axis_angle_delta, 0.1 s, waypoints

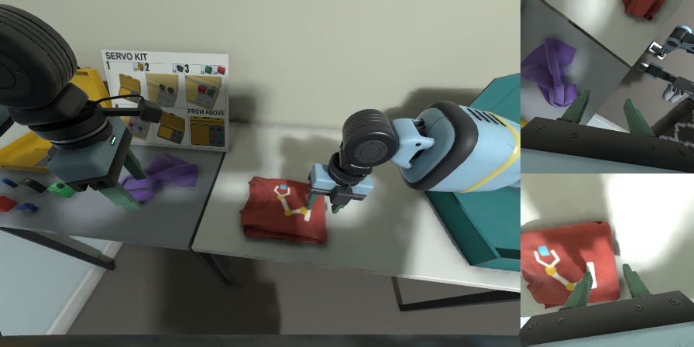R 456 -155 43, 0 7 -100, -12 -99 -7, 54. L 422 230 164, 1 1 -100, -97 -26 -1, 62. Base. Head 0 49. Camera 232 0 422, 66 0 -75, 0 -100 0

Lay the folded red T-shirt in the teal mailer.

right position: 0.1 0.2 -0.8; rotation: 0.30 -0.29 0.91 0.4
left position: 0.1 0.0 0.0; rotation: -0.40 0.28 -0.87 0.9
base: 0.0 0.0 0.0
head: -0.6 0.0
